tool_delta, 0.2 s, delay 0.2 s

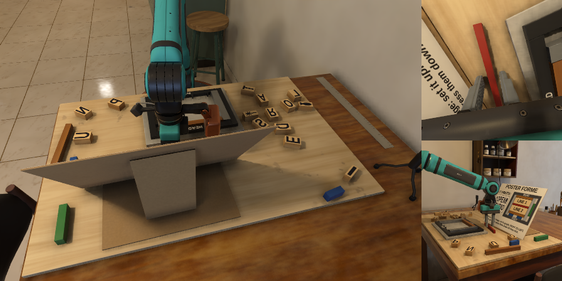R -88 553 503, 0 100 0, -7 0 100, 28. Camera 593, 2 71 70, 100 -3 0

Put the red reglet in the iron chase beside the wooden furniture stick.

R500500510
